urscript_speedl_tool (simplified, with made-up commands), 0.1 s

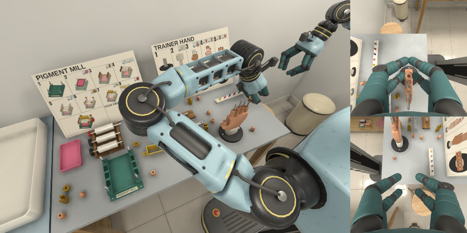R 444 439 579, -46 87 -20, -40 0 92, 26, tips 18 -21 131, 19 21 131, -19 21 131, -19 -21 131. L 280 451 448, 47 86 21, 39 1 -92, 0, tips 19 6 130, 19 -7 130, -19 -14 131, -19 15 131. Base. Camera 676, -3 79 62, 100 3 0

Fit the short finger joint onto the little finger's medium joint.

right: speedl(in_tool([0.000, 0.000, 0.000, 0.00, 0.00, 0.00]), a=5)
right: rq_move(195)
right: set_thumb([0.000, 0.000, 0.000])
right: set_index([0.000, 0.000, 0.000])
right: set_middle([0.000, 0.000, 0.000])
right: set_ring([0.000, 0.000, 0.000])
left: speedl(in_tool([-0.023, -0.002, 0.019, -0.04, 0.02, -0.02]), a=5)
left: rq_move(254)
left: set_thumb([0.000, 0.000, 0.000])
left: set_index([0.000, 0.000, 0.000])
left: set_middle([0.000, 0.000, 0.000])
left: set_ring([0.000, 0.000, 0.000])
set_base([0.000, 0.000, 0.00])
